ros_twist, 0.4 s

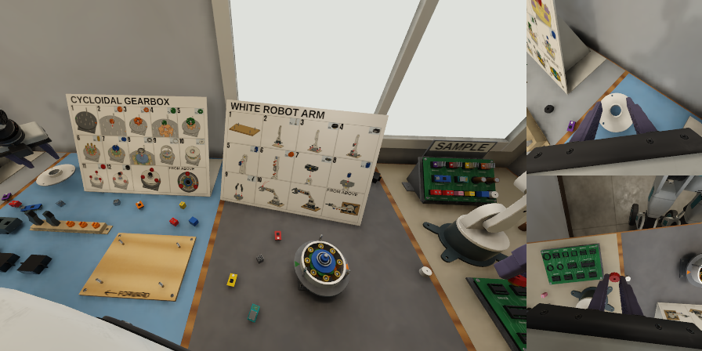R 400 -340 148, 0 0 -100, 0 100 0, 24. L 413 892 74, 26 52 -81, 89 -45 0, 57. Base. Head 18 44. Camera 149 25 492, 69 22 -69, 31 -95 0

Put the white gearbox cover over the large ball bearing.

right_twist: {linear: {x: 0.000, y: 0.000, z: 0.000}, angular: {x: 0.00, y: 0.00, z: 0.00}}
right_gripper: {position: 0.001}
left_twist: {linear: {x: 0.002, y: 0.003, z: -0.052}, angular: {x: 0.00, y: 0.00, z: 0.00}}
left_gripper: {position: 0.057}
cmd_vel: {linear: {x: 0.000, y: 0.000}, angular: {z: 0.000}}
head: {pan: 0.00, tilt: 0.00}
